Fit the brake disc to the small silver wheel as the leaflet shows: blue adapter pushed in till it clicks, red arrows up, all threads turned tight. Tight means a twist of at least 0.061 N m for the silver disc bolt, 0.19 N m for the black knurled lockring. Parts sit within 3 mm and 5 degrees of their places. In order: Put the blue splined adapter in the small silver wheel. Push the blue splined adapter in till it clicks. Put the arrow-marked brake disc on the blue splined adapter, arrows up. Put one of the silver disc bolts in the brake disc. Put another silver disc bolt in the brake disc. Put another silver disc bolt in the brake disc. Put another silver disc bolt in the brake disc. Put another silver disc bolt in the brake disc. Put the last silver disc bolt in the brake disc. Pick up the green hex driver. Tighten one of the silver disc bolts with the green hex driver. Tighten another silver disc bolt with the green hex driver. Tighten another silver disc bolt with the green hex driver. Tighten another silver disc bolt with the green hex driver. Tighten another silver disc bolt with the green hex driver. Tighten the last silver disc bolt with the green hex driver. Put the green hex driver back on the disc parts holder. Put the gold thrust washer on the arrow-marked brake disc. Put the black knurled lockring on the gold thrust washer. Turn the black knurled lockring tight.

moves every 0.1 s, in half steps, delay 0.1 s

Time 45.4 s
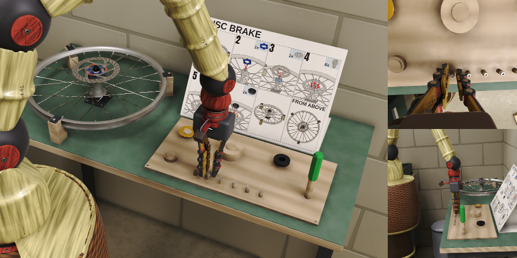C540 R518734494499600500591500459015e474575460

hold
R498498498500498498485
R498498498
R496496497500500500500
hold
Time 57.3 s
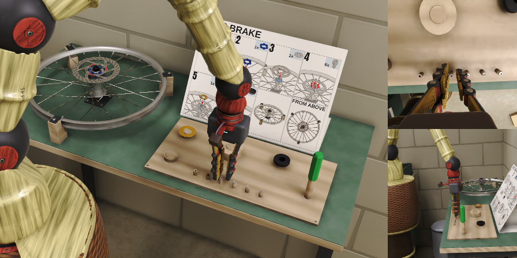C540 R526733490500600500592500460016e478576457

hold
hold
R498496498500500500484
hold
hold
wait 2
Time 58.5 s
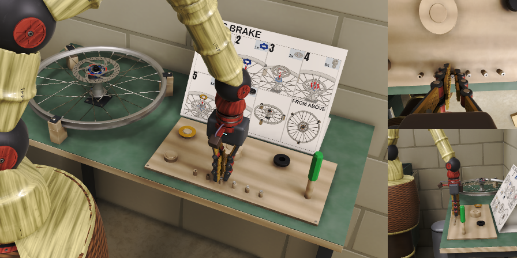C540 R526734490499600500592501460007e478577458

R500484498
R500472498
R500464498
R498466498
R496478497
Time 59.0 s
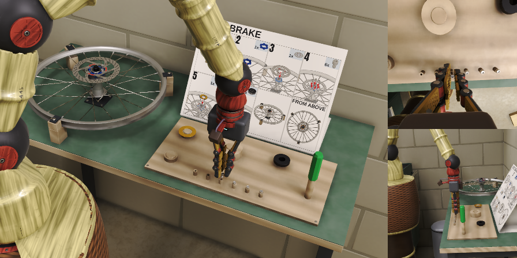C540 R526729490500600500592500460007e476573456

R498490500
hold
hold
hold
hold
hold
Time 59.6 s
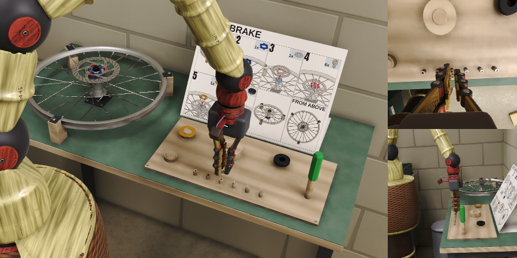C540 R526728490500600500592500460007e476573456

R494496499
hold
hold
hold
R493482503
R483468513500502500500
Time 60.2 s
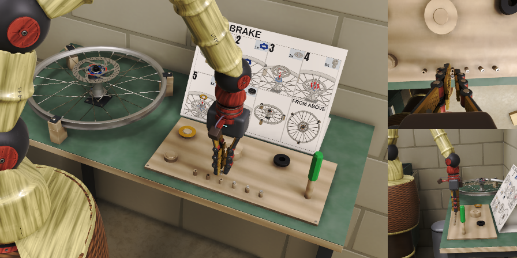C540 R526728490500600500592500460007e475573456

R460462539500504500500
R435470563500506500500
R419472582500508500500
R411472591500508500500
R410470595502508502500
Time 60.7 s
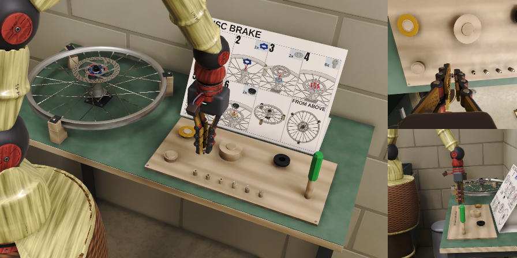C540 R512720504501600499589499455007e466568460

R409470592502508502500
R409468592502510502500
R408468594502510500500
R406470596502508502500
R406472594502508502500
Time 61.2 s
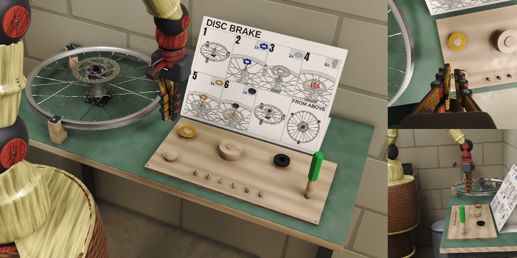C540 R487713531501600499585498448007e450565471

R408470594504510503500
R408470594504510503500
R408470594502508502500
R408472594502508502500
R408474596502510502500
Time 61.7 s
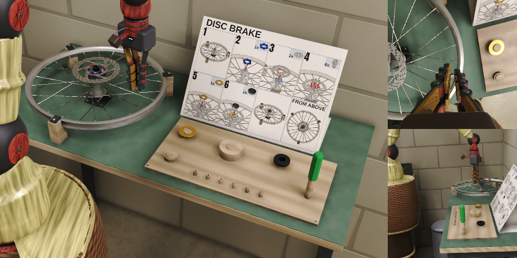C540 R466707552501600499582499442007e440566478

R408474596502510500500
R408476594502508500500
R411480591502508502500
R421490582502508502500
R436500569502506502500
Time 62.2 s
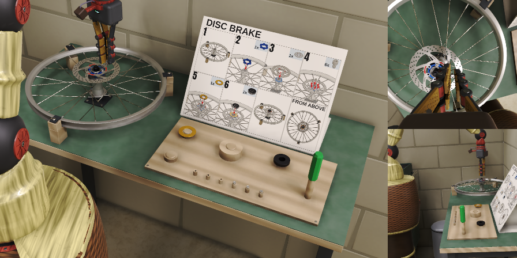C540 R443702576501600499577499436007e430571490

R457514545502504500500
R477524524
R493530507
R502528500
R502516498
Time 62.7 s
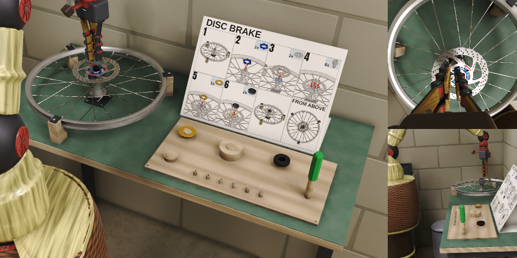C540 R434707585501600500575499434007e425578498

hold
hold
hold
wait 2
R502498498
R507498497
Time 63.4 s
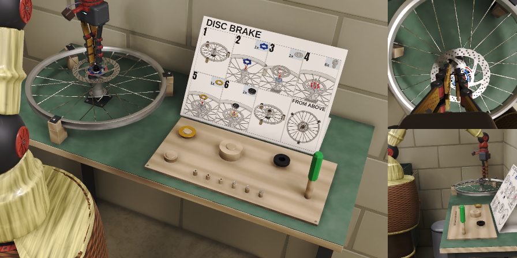C540 R434709585501600500575499434007e425579498

hold
hold
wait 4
R502498498
R502500498
R502502498
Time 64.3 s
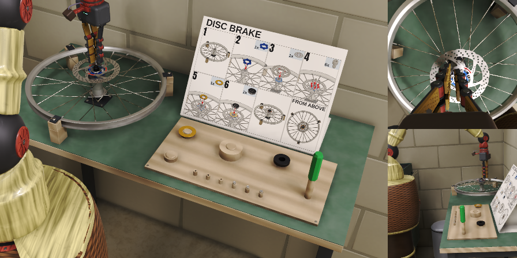C540 R435709585501600500575499434007e426579499

R500504498
R501504496
R501504496
hold
R502500498
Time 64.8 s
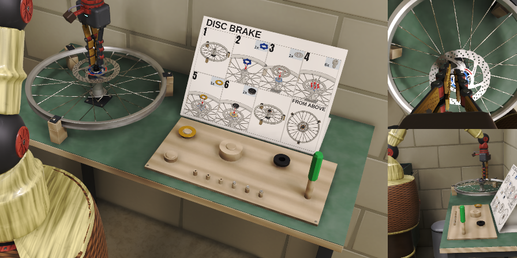C540 R435711585501600500575499434007e426580499

hold
hold
R502496498500502500510
R502496498500502502505
hold
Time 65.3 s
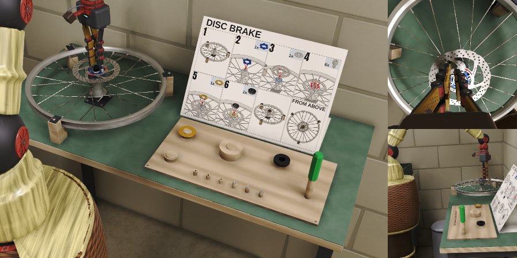C540 R435711585501600499575499433007e426580499

R502496498502500500500
hold
hold
hold
hold
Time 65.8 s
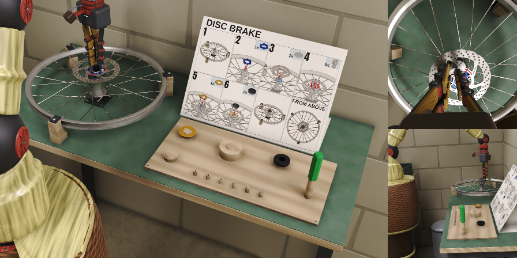C540 R435711585500600500575500433011e426580499

R503480496
R506462491500498500504
R526452472
R549458446500496500500
R574478423500494500500
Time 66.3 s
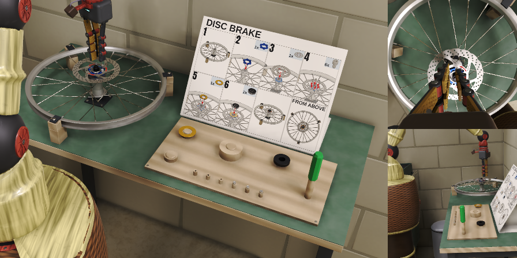C540 R440704581500600500576500435012e428574494

R589498411500492500500
R594516406498492500500
R593520408498492500500
R593520408498492500500
R592520406498490500500
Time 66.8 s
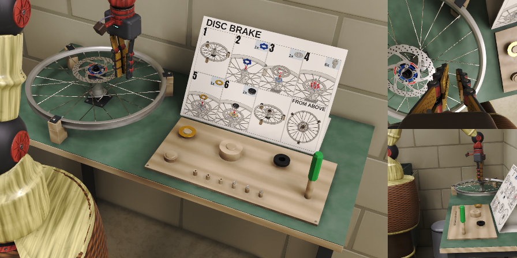C540 R463707558500600501580501440016e438568482

R592520404498490500500
R592520404498492498500
R594520406500492498500
R592518406498492498500
R592520406498492498500
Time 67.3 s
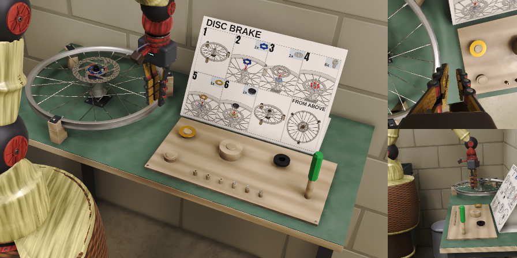C540 R484712537499600501584501446016e448566474

R592518406498492498500
R592520406498492498500
R590520405498492498500
R590520405498492498500
R590518405498490498500
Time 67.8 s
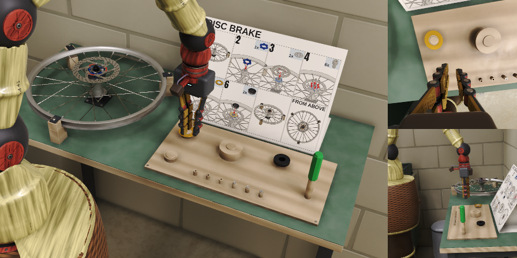C540 R508718513499600501588501452016e461567465

R591518408498490498500
R589518409498492498500
R582520416498494498500
R569518430498494498500
R546520454
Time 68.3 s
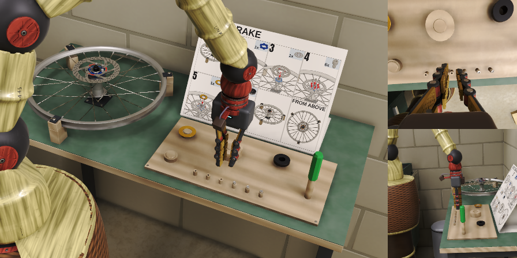C540 R530724491499600501591501458016e474571456

R523520476498498498500
R508514491
hold
R498496500
hold
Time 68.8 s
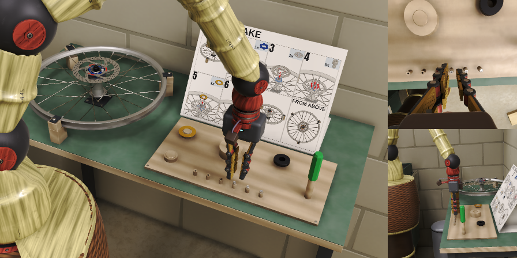C540 R535728487499600500591500459016e480575454

hold
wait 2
R494496499
hold
R496496499
hold
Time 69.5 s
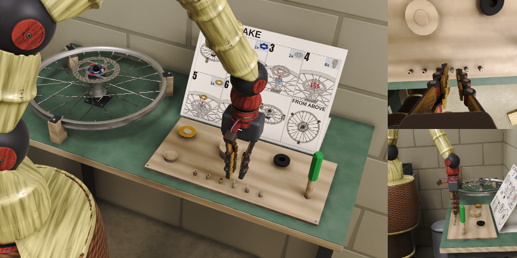C540 R534727487500600500591500459016e479574454

hold
hold
R498504500
R496514499
R496520497
R498520498
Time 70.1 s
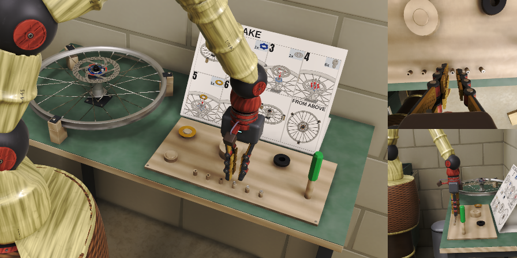C540 R534730487499600500591500459016e480576454

R500518498
R498514500
R498506500
hold
hold
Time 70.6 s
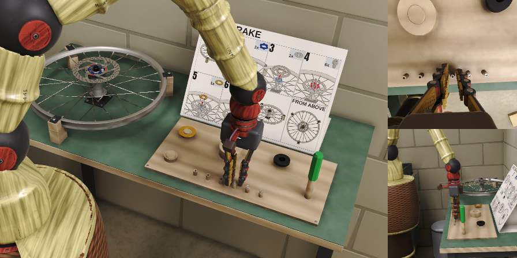C540 R534734487500600500591500459016e482579456

R498496498500500498484
hold
hold
hold
hold
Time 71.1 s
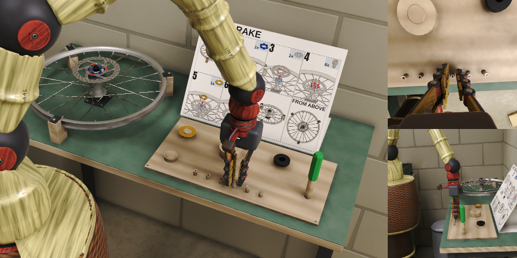C540 R534734487500600500591500459012e482578456

hold
hold
hold
hold
hold
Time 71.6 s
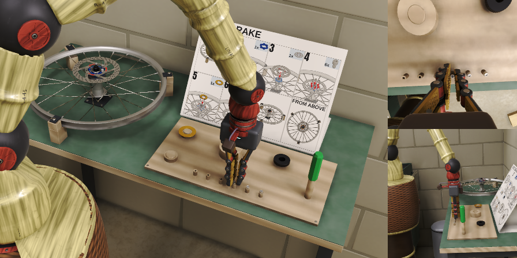C540 R534734487500600500591500459007e482578456

R498484498
R498472498
R498464500
R496468499
R496480499
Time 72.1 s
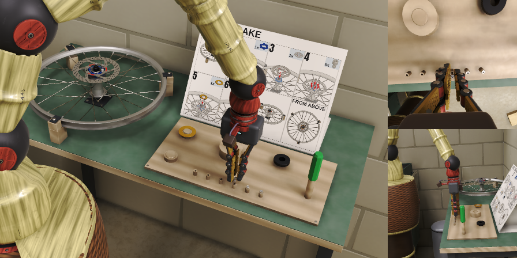C540 R534729487501600500591499459007e480576455

R498490498
hold
hold
hold
R491482502500498500500
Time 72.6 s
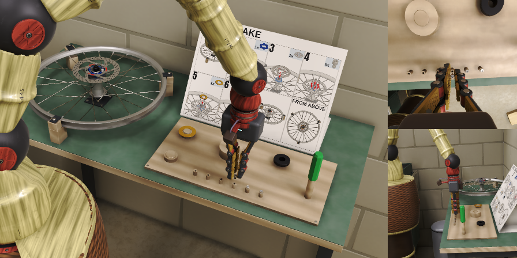C540 R534728487500600500591500459007e479575454

R481470513500496500500
R459466535500492500500
R434472556500488500500
R416474575500484500500
R406474584502482502500
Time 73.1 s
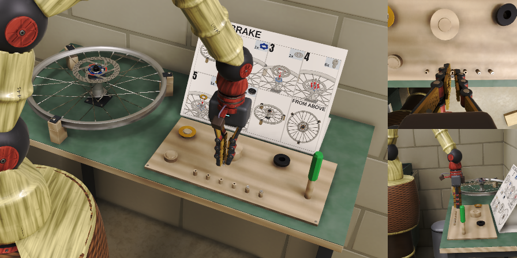C540 R525722495501600499594499466007e473570456

R404474585502480502500
R402474585502480502500
R404472587502480502500
R402474587502480502500
R404474587502480502500
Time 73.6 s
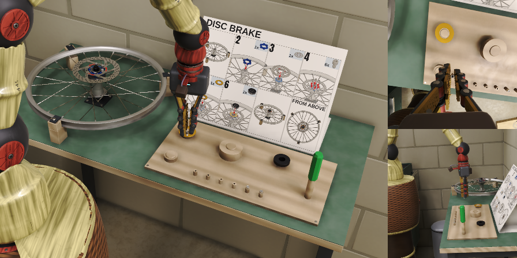C540 R501716517501600499598499482007e459566465

R404472587502480502500
R404470587502480502500
R402472587502480502500
R402474587502482502500
R404472587502482502500
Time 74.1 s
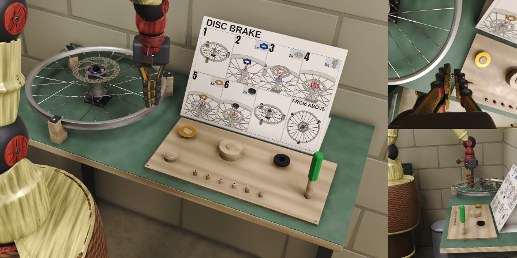C540 R476710539500600499600500499007e445565473

R403472589502480500500
R404474587502480500500
R404474587502480502500
R404474587502480502500
R404478587502480502500
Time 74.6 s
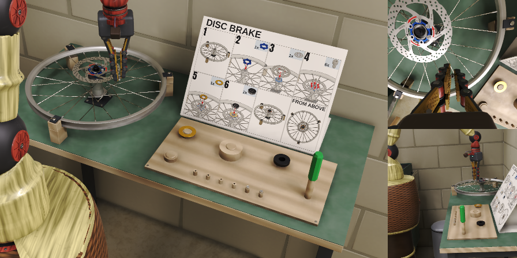C540 R449704564501600499598500518007e431567484

R406482586502482502500
R418492574502484502500
R433500560502486502500
R456516538502490500500
R477526522
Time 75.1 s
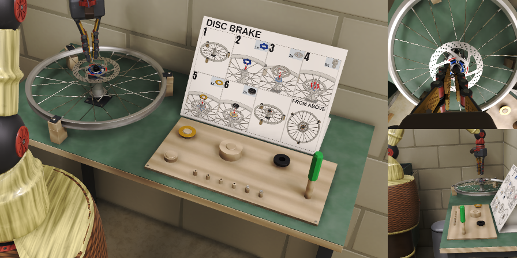C540 R431703581500600499595500530007e424573493

R493532507
R500526500502500502500
R502514498
R503504496
hold
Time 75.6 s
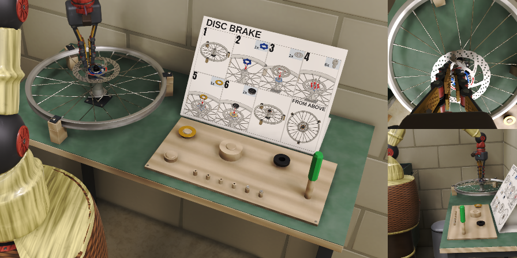C540 R429709583500600500595500531007e423577497

hold
hold
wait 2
R505496497
hold
R505496497
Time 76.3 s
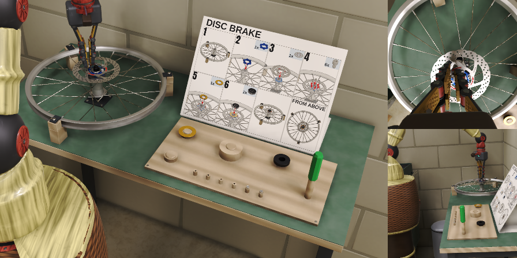C540 R429709582500600500595500531007e423577497

hold
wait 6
R502498498
R502502498
R503504496
R501506496
